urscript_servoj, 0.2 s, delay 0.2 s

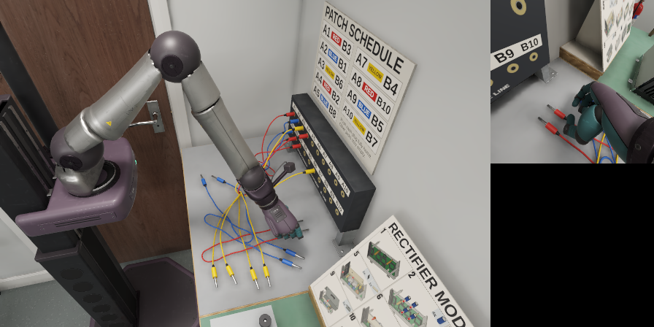R joints 8 52 -6 103 62 -13 8, 591 -148 61, 34 25 -91, 29 -94 -15, 8, tips 18 31 106, 18 64 108, 6 43 74, -10 40 66, -21 39 59. Torso joints 804. Base. Camera 346 -642 836, 15 71 -69, 98 -22 -1
servoj([0.1382, 0.9026, -0.1092, 1.8020, 1.0742, -0.2299, 0.1355])
rq_move(233)
set_thumb([0.018, 0.031, 0.106])
set_index([0.018, 0.064, 0.108])
set_middle([0.006, 0.043, 0.074])
set_ring([-0.010, 0.040, 0.066])
set_little([-0.021, 0.039, 0.059])
set_torso([0.804])
set_base([0.000, 0.000, 0.0000])

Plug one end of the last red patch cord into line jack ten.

servoj([0.2035, 0.9690, -0.0423, 1.7603, 0.9906, -0.2596, 0.1593])
set_thumb([0.017, 0.030, 0.106])
set_index([0.017, 0.064, 0.108])
set_middle([0.006, 0.044, 0.073])
set_base([0.000, 0.000, -0.0001])
